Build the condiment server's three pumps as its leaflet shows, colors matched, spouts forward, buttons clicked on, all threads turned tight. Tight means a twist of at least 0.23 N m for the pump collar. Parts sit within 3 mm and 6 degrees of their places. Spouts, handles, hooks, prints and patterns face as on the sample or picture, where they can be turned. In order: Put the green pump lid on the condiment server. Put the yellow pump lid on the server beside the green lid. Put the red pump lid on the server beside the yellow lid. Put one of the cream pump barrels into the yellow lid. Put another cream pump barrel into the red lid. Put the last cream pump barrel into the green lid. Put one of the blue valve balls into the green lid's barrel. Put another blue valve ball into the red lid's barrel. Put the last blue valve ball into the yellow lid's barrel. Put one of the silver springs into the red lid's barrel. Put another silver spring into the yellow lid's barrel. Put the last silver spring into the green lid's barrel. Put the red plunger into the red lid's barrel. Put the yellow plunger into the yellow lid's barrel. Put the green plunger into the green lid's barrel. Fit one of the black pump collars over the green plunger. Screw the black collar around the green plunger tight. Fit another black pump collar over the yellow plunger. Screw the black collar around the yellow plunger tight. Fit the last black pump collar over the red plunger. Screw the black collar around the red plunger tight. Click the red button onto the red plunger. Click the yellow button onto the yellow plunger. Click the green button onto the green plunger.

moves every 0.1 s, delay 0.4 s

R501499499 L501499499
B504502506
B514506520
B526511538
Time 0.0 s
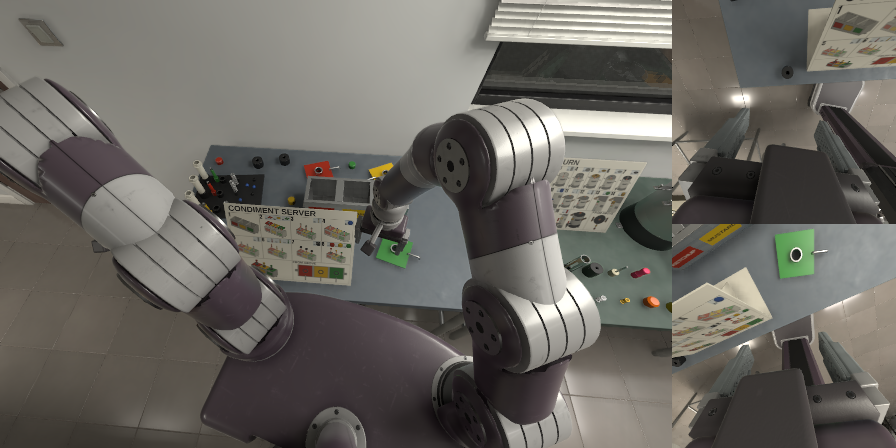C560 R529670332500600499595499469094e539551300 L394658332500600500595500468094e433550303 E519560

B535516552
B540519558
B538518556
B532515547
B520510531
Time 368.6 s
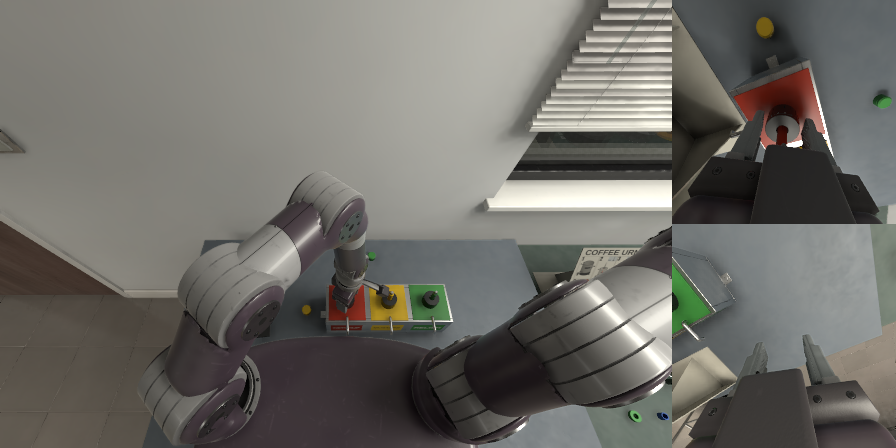C555 R609690292500600500596500473052e596564286 L510705328500600499543501590055e497580314 E500555

hold
hold
L499500499500500500484
hold
hold
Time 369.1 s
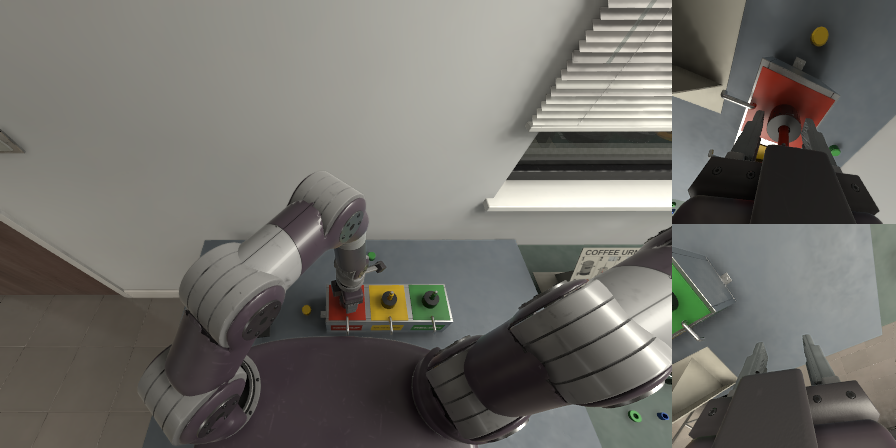C555 R609690292500600500596500473052e596564286 L510705328500600500475500597055e497580314 E500555

hold
L499499500500500500496
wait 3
L499499499500517500500
L499499499500533500500
L499500499500542500500
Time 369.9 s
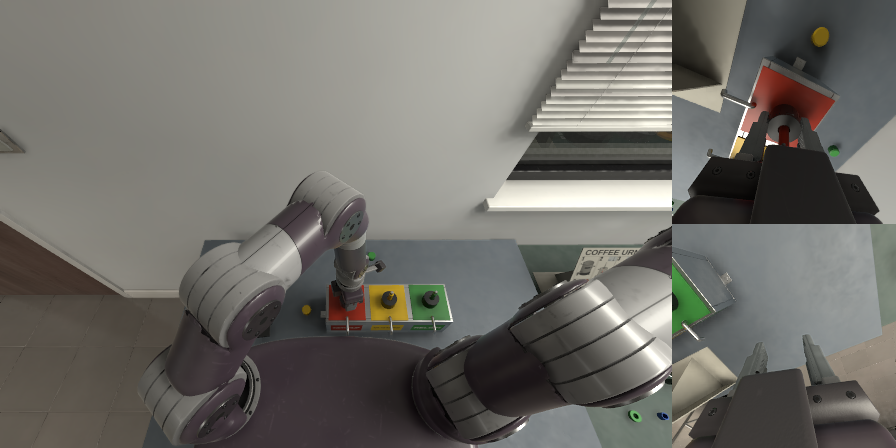C555 R609690292500600500596500473052e596564286 L510705328500600499475500597043e497580314 E500555

L500500499500546499500
L500500500500549499500
L500500500500549499500
L500500500500549499500
L500500500499549499500
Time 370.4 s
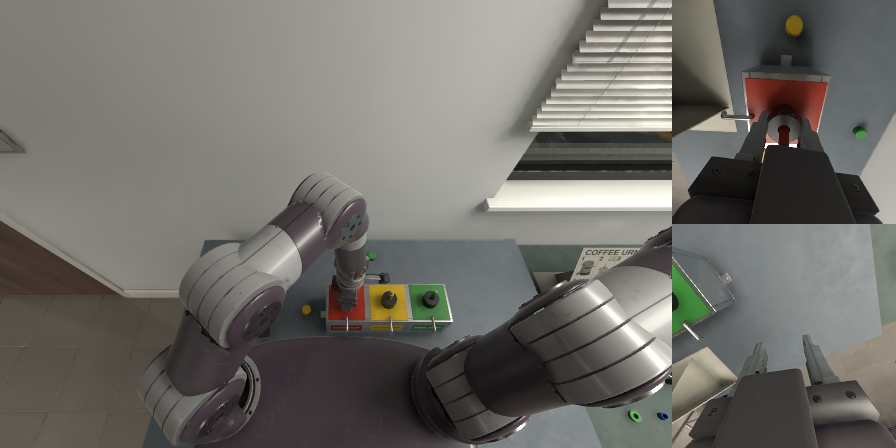C555 R609690292500600500596500473052e596564286 L510705328500600500523500597043e497580314 E500555

L500500501499548500500
L500500501500549500500
L501500501500549499500
L501500501500549499500
L502500501500550499500
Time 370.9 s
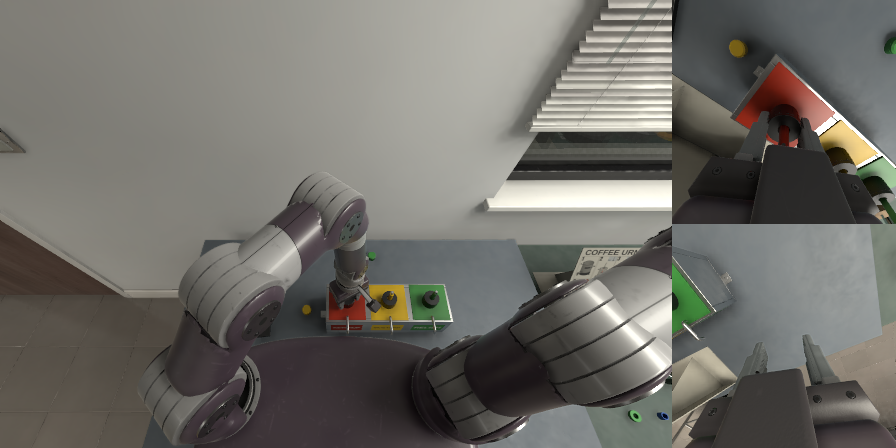C555 R610690292500600500596500473052e596564286 L510705327500600499591500542043e497581314 E500555

L502500501500549499500
L503500501500545499500
L503500501500541499500
L504500501499538499500
L504500500499537499500
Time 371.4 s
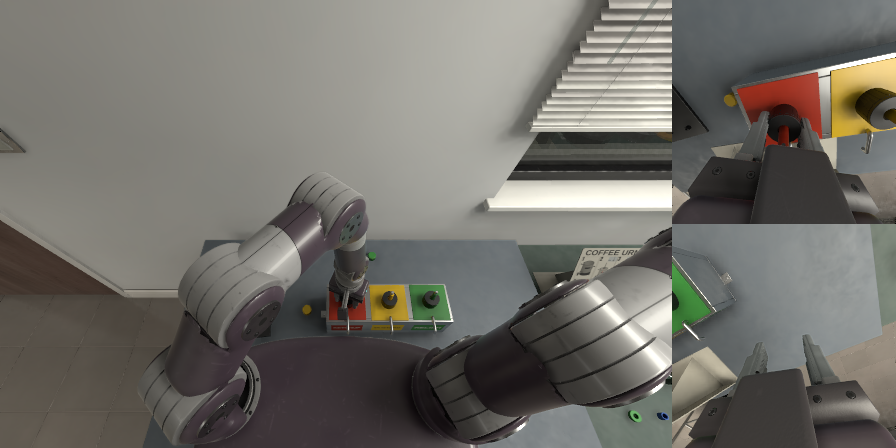C555 R610690292500600500596500473052e596564286 L510705327499600500589500454043e498581314 E500555

L504499500500533499500
L503499499500526499500
L501499498500515498500
hold
L501499499
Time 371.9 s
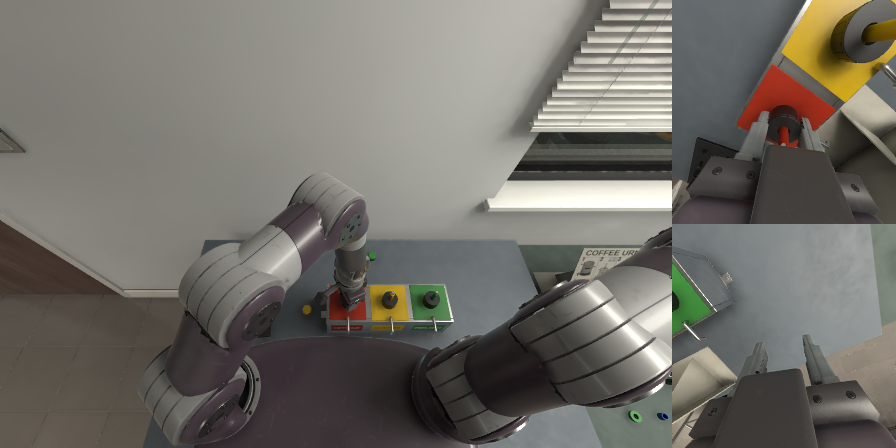C555 R610690292500600500596500473052e596564285 L510705328499600500536500407042e498581313 E500555

hold
L501499499500502500500
L501499499500508500500
L501499499499514499500
L501499499499518499500
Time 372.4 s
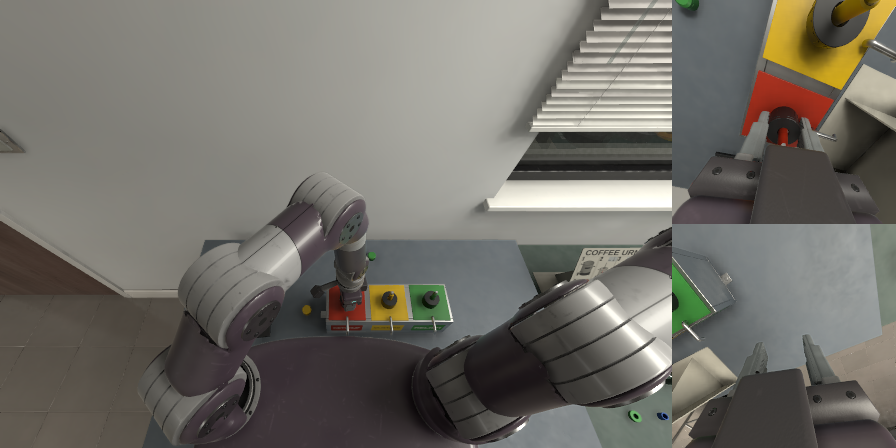C555 R610690292500600500596500473052e596564285 L510705328500600500518500402042e498581313 E500555

L500499499500518499500
L499500499500512499500
hold
hold
hold
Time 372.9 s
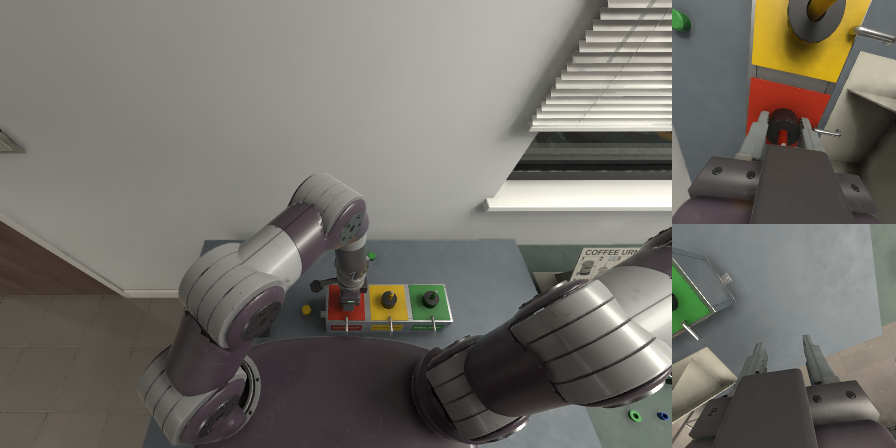C555 R609690292500600500596501473052e595564286 L510705328500600500499500400043e497581314 E500555

L499500500500501501517
hold
L499499499
hold
L499498499
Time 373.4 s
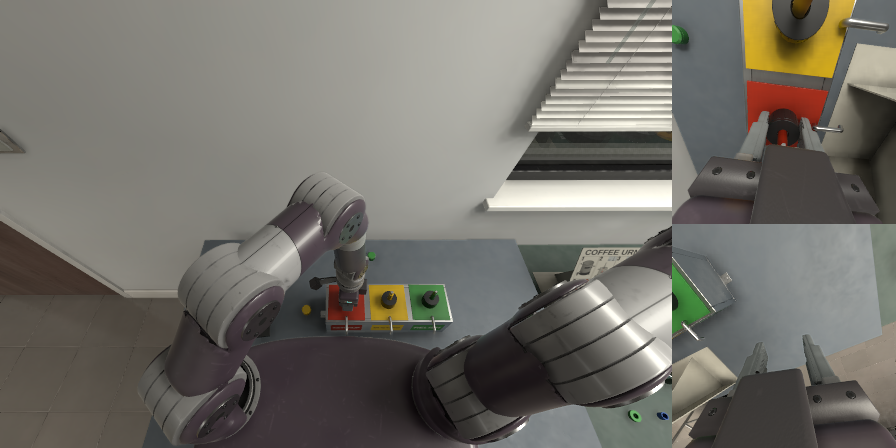C555 R609690292500600500596500473052e595564286 L510705328500600500492500400048e497581314 E500555

L499494499
L499487499
L499474499
L499464500
L498459500
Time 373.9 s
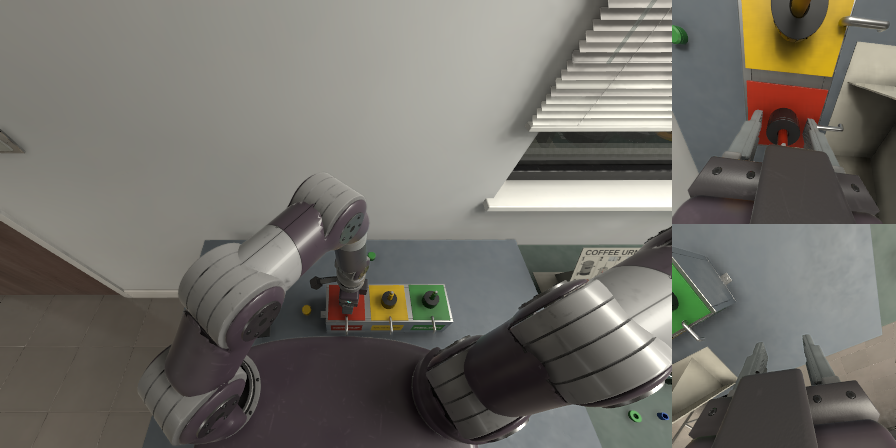C555 R609690292500600500596500473052e596564286 L510705328499600500491500400060e497581313 E500555

L495460500500498500486
L486470504500495500500
L475483509499491500500
L463497514499487500500
L456508517500484500500
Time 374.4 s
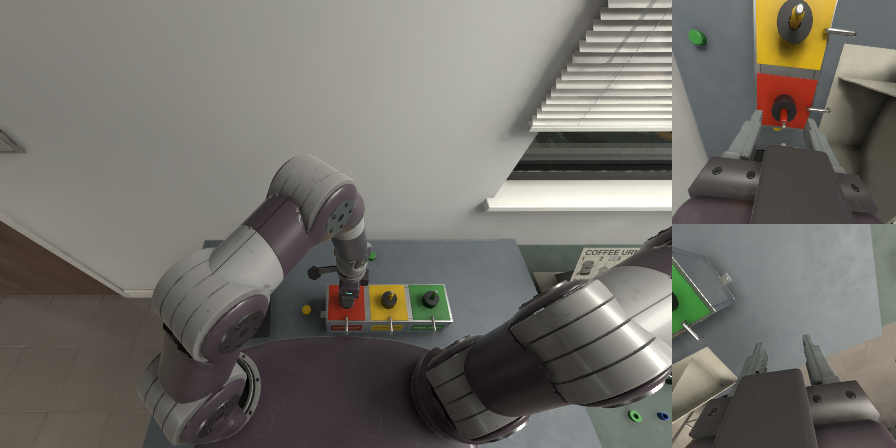C555 R609690292500600500596500473052e596564286 L510689328500600500492500400054e493568309 E500555

L451515518500483500500
L451517518500483501500
L451518518501483501500
L451518518501483501500
L451517519501482501500
